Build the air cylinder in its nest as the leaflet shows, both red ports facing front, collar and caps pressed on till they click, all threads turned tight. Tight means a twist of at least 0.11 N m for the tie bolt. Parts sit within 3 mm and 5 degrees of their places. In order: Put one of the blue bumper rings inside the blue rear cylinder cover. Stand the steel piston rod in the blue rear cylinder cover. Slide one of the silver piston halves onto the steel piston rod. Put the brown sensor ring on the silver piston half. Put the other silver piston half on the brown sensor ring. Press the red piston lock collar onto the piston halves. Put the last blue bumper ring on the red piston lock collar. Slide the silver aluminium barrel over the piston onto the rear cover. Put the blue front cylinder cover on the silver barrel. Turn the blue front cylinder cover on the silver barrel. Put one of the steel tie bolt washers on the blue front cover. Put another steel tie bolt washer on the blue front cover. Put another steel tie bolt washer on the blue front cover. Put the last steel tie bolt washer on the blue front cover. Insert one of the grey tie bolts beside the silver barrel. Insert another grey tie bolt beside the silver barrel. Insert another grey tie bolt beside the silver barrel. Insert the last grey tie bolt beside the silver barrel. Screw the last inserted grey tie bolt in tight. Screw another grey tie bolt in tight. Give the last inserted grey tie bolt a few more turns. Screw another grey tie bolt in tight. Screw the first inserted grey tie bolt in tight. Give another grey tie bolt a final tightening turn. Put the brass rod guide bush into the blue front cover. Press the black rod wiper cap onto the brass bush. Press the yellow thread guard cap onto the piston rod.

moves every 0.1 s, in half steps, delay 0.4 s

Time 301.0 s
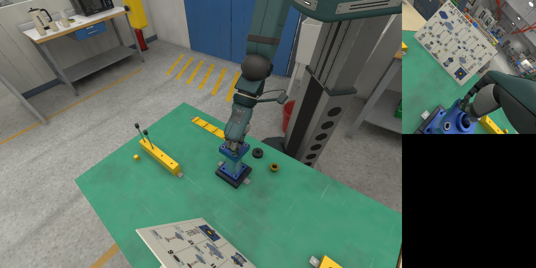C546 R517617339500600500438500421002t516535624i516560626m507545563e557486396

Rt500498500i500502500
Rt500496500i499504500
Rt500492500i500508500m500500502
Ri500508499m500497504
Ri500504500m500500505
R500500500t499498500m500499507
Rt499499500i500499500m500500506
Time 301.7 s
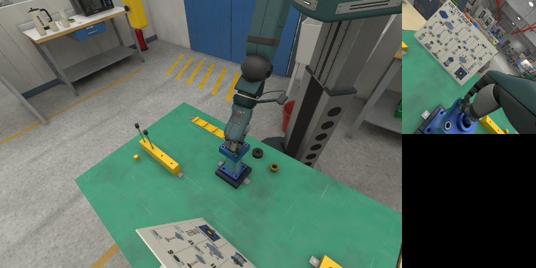C546 R517618340500600500438500421006t516533624i515562626m507545563e557487396

Rm500500502
Rt499499500m500500502
Rt498499500m500500502
hold
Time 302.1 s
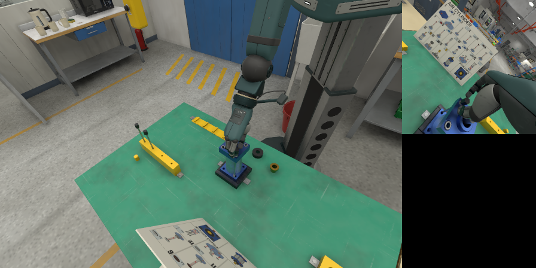C546 R518618340500600500438500421015t516527624i515569626m507544567e557487396

R500496500m500500502
R500482500
R502466500
R508446496
R518436488500496500500t501501500
R542442472502490500500
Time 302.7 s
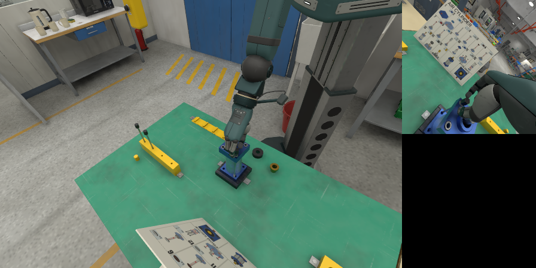C546 R518618339500600500438500421015t516526625i515568625m507543573e557486396

R564454459502486500500
R571460455500484500500
R566464457500486500500
R554472465500488498500
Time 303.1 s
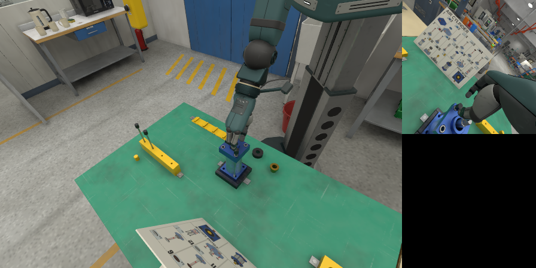C546 R519607338500600500439500421015t514526624i515568625m507543574e560478398

R538482476500492498500
R520492486500496500500
hold
hold
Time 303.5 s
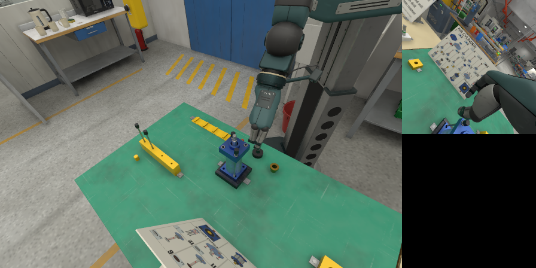C546 R533598330500600500448500414014t515526624i515568625m507543574e569471396

hold
B500500496
B500500484
B500500468
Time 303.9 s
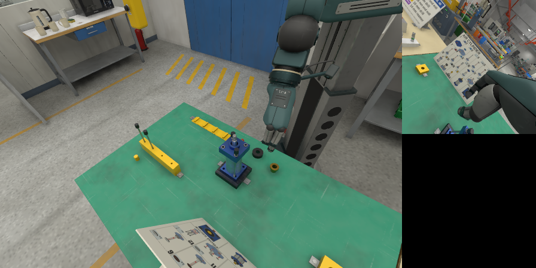C546 R538596327500600500452500412014t515526624i515568625m507543574e572469396

R496500504 B500500454
B500500442
B500500434
R500498502 B500500429
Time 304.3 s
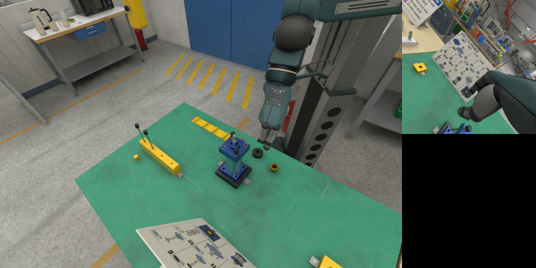C546 R534596329500600500449500414014t515526624i515568625m507543574e571469397

B500500429
B500500432
R500500500 B500500438
B500500447
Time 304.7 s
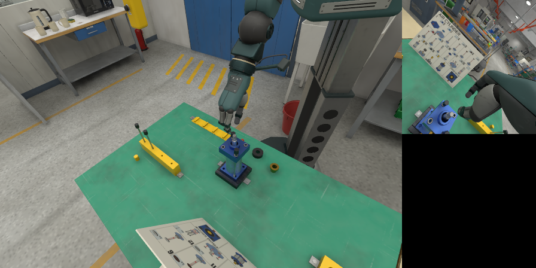C546 R512596347500600500434500425014t515526624i515568625m507543574e561469406

B500500460
R502500500 B500500475
R502500498 B501500491
B506500499
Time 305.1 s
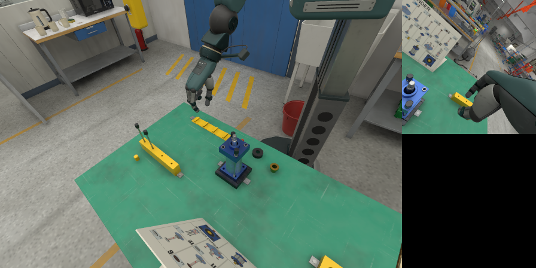C546 R492596371500600500421500439014t515526624i515568625m507543574e551469420

R500500498 B516500501
B527500501
B537500501
B546500500
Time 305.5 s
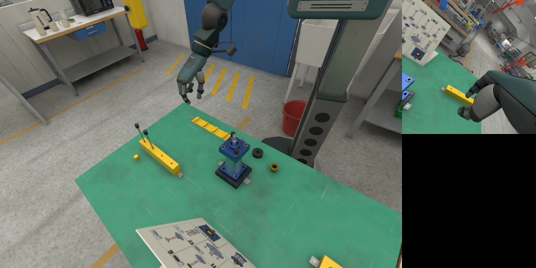C546 R487596379500600500417500444014t515526624i515568625m507543574e548469426

B554500500
B560500500
R498500502 B564500500
B567500499
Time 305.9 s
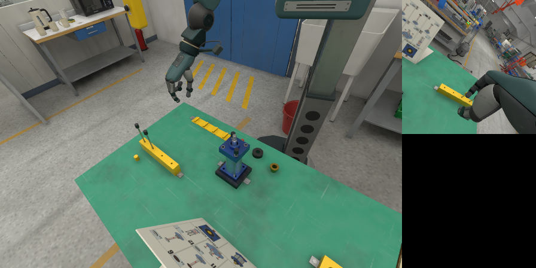C546 R475596384500600500417500444014t515526624i515568625m507543574e539469430

B568500500
B567500500
B564500500
B560500499
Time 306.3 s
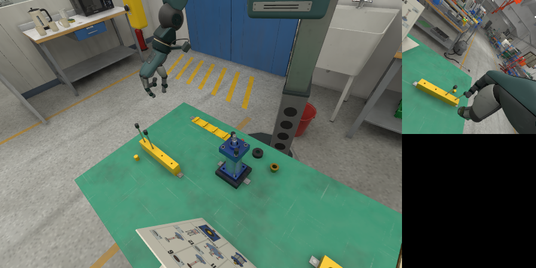C546 R454596394500600500417500444014t515526624i515568625m507543574e516469440

B554500500
B546500500
B537500500
B527500500
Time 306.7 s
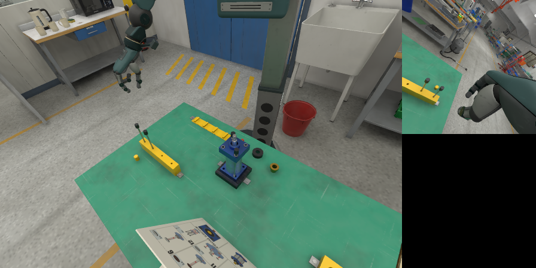C546 R425596407500600500417500444014t515526624i515568625m507543574e490469452

B517500500
B507500501
B501500506
B499500516
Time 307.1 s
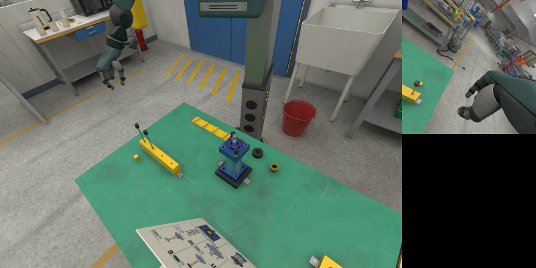C546 R408596415500600500417500444014t515526624i515568625m507543574e471469461

B499500527
R500500500 B500500537
B500500547
B500500556
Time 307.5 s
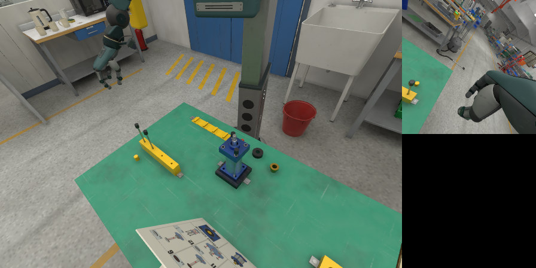C546 R406596415500600500418500443014t515526624i515568625m507543574e467469462

R502500498 B500500562
B500500569
R500500500500500500500 B500500574
B500500578
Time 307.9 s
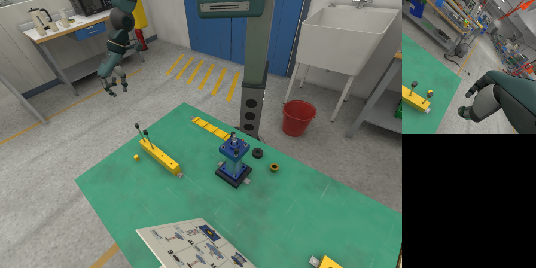C546 R417596399500600500425500433014t515526624i515568625m507543574e471469454

R502498500 B500500579
B500500580
B500500580
B500500577
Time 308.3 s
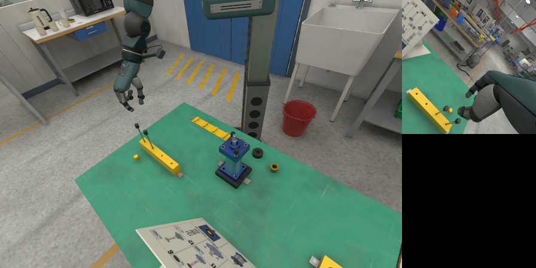C546 R441596375500600500441500419014t515526624i515568625m507543574e481469441

B500500574
B500500569
B500500562
B500500555
